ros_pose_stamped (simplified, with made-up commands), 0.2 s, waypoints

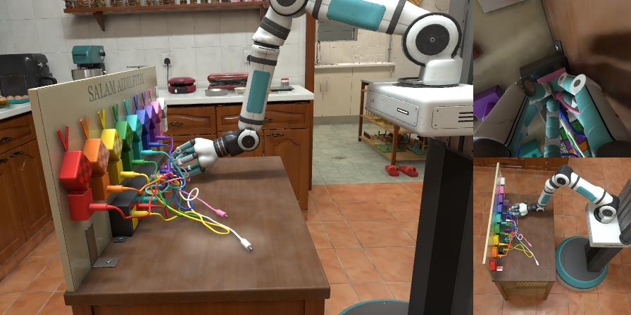R 729 -169 845, 94 -1 -33, -9 95 -30, 6, tips 0 -8 145, 12 -5 146, 8 13 145, -5 9 145, -8 -1 147. Base. Camera 515 909 1184, 1 -96 -28, -100 0 -4
pose: {position: {x: 0.7295, y: -0.1691, z: 0.8446}, orientation: {x: -0.125, y: 0.805, z: -0.097, w: 0.572}}
gripper: {position: 0.0059}
thumb: {thumb_x: 0.0000, thumb_y: -0.0078, thumb_z: 0.1450}
index: {index_x: 0.0124, index_y: -0.0051, index_z: 0.1458}
middle: {middle_x: 0.0085, middle_y: 0.0127, middle_z: 0.1453}
ring: {ring_x: -0.0045, ring_y: 0.0088, ring_z: 0.1453}
little: {little_x: -0.0078, little_y: -0.0014, little_z: 0.1472}
base: {forward: 0.0000, left: 0.0000, turn_left: 0.000}

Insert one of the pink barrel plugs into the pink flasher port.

pose: {position: {x: 0.7428, y: -0.1690, z: 0.8434}, orientation: {x: -0.126, y: 0.805, z: -0.096, w: 0.571}}
gripper: {position: 0.0401}
thumb: {thumb_x: 0.0000, thumb_y: 0.0239, thumb_z: 0.1183}
index: {index_x: -0.0283, index_y: 0.0091, index_z: 0.1031}
middle: {middle_x: -0.0165, middle_y: -0.0221, middle_z: 0.1041}
ring: {ring_x: 0.0201, ring_y: -0.0273, ring_z: 0.1006}
little: {little_x: 0.0340, little_y: 0.0104, little_z: 0.0989}
base: {forward: 0.0002, left: 0.0000, turn_left: 0.000}
